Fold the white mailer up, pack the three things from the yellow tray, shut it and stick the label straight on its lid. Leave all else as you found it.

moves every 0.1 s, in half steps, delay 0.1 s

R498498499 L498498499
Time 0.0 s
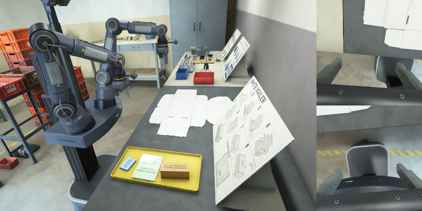C527 R446610478500600500474500404110e391515435 L505589567500600500474500404110e429519576

R498496499 L498494499
R498486499e500486500 L498484499e500486500
R497472501e502470501 L497470501e500470500
R497460501e500460500 L497460501e500460500
R498450499e497458498 L498450499e500458500
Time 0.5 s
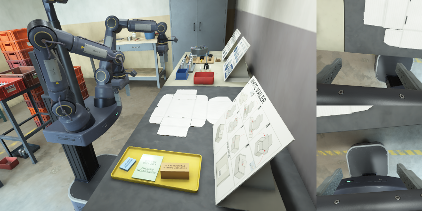C527 R446606478500600500473500404110e391512435 L505585567500600500474500404110e429516576

R498446499e495458497 L498446499e500458500
R498452499e498458499 L497450498e500458500
R498460499e500460500 L496458500e500460500
R498460499e500460500 L497460501e500460500
R497458501e500458500 L498458499e501460498
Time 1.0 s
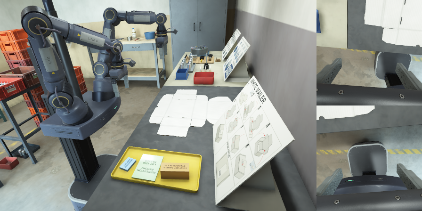C527 R446593478500600500473500404110e391501435 L505572567500600500474500404110e428505576

R497460501e500460500 L498458499e501460498
R498460499e500460500 L498460499e500460500
R498460499e500460500 L498460499e502460501
R498460499e500460500 L498460499e500460500
R496460500e500460500 L496458500e500460500
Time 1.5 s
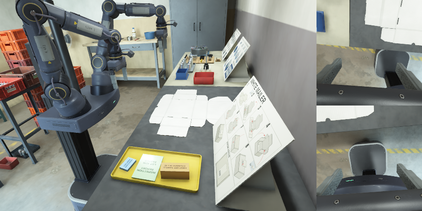C527 R446581478500600500473500404110e390488435 L506560567500600500474500404110e428492576

R496462500e503460499 L496460500e500460500
R498468499e506458502 L498466499e502458501
R498480499e508468503 L498480499e503468499
hold
hold
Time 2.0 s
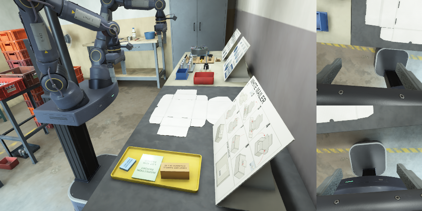C527 R446575478500600500474500404110e391480435 L505554567500600500474500404110e429484576

hold
hold
hold
B500500503
R498498499 B499498516
B498495534
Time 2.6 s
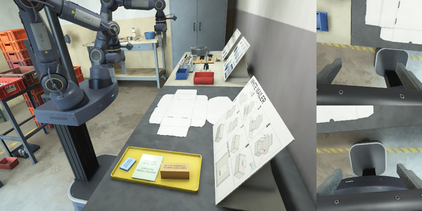C527 R446575478500600500474500403110e393480435 L505554568500600500474500403110e427484577

B498493547
B498493550
B498494543
B499495530
hold
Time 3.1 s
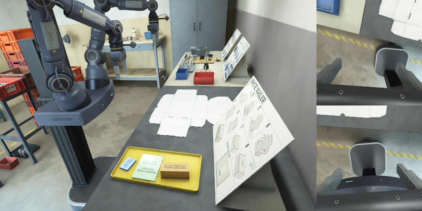C527 R448575487500600500490500400110e402480436 L492554585500600500490500400110e414484581

hold
hold
hold
hold
hold
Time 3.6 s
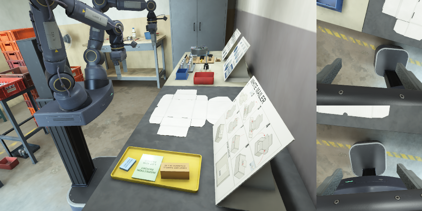C527 R448575488500600500491500400110e402480436 L491554586500600500491500400110e414484581

R516514501500478500500 L508512481500502500500
R538532503498456499500 L518528461500504500500
R562552507498444499500 L531546441500504500500
R578564508498440499500 L537556428500504500500
R583570508499436497500 L538558422500504500500
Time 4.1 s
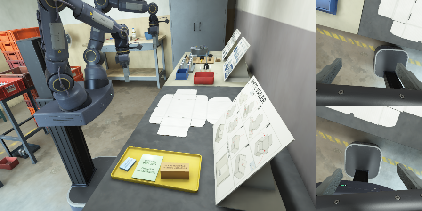C527 R456581489500600499518499402110e411482439 L495560579500600500489500401110e419485580

R583570508499432497500 L539556421501506498500
R584572509499430497500 L539558418499506497500
R586572508499432497500 L539560421498506499500
R583570508499434497500 L539558425500506500500
R582566510499436497500 L540558423500506500500
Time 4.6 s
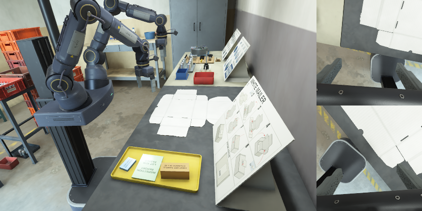C527 R482603491501600498576498435110e441499446 L507578555499600500484500401110e438492572

R573558509499442497500 L539560421498506499500
R554544504499452497500 L538558422499506497500
R528522501499472497500 L537556424501506498500
R509506501499490497500 L539558421500506500500
L538560422498506499500
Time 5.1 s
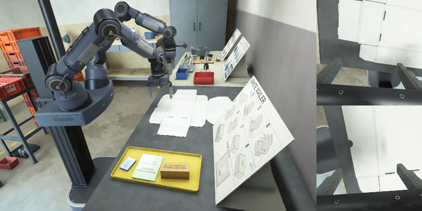C527 R496615493503600499596497472110e451510447 L519595534499600500478500402110e455503559

R498498499501500498500 L540560423
L541560422499504497500
L538556427501506498500
R497498501 L532550435
L525538450498504499500
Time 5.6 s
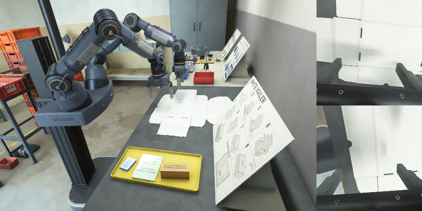C527 R497615492504600499596496472110e451510447 L530611513500600500473500404110e467521544

L513520473
L504506491
hold
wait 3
R497498501 L497496501
hold
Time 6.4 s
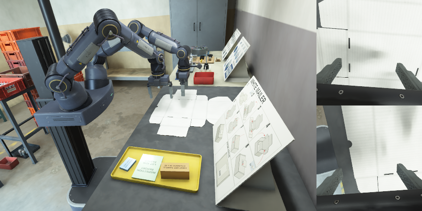C527 R497615493504600499596496472110e451510447 L532615508500600499472499404110e468525541

R497496501
L497498501
hold
hold
R496516502 L495520504
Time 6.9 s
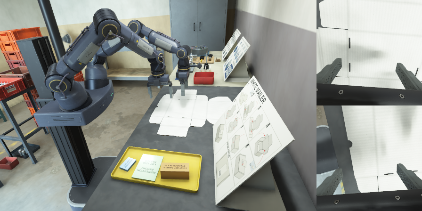C527 R496615493504600499596496472110e451509447 L532615508500600499472499404110e468524542

R497534505 L493540507
R497540505 L495550508
R497538505 L497548508
R495540504500498500500 L496548507
R498540503 L497546505501498498500
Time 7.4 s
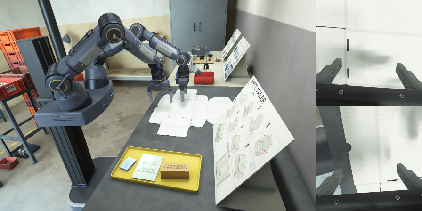C527 R496624494504600499596496472110e454513450 L532626510500600499472499404110e470529542

R499540502 L498542503
R499538502 L497532501
R497532501 L498522499
R500526500 L497516501
R501518498 L494518501
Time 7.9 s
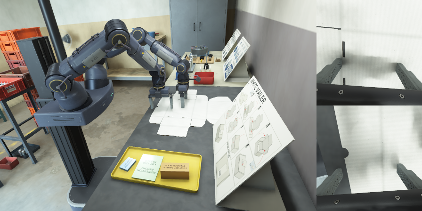C527 R496634494503600499596496473110e457520452 L532636510500600500473500404110e472534541

R503512499 L492526502
R506506499 L491528503
R509504497 L491528503501500503500
R512504496
R515502495
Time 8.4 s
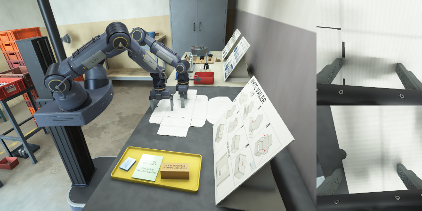C527 R497636494502600499596498473110e459522453 L532636510501600500473500404110e472535541

R512500496
R511496498
R511488498498500492500
R511480498496500483500
R512466496493500474500
